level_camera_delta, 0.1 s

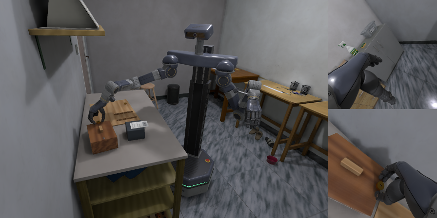R -405 581 989, 0 100 0, -88 0 -48, 34, tips 15 22 124, 23 71 125, 7 71 125, -10 40 66, -21 39 60. L 500 508 888, -6 98 -19, 28 20 94, 96, tips 15 12 123, 21 -106 124, 4 -106 125, -13 -107 122, -28 -104 102. Base. Camera 680, 1 44 90, 100 -3 0

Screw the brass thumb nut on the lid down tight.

R500500500500500500493t500504500i500496500m500495500r500501499l500500500 L500500500 B500500500
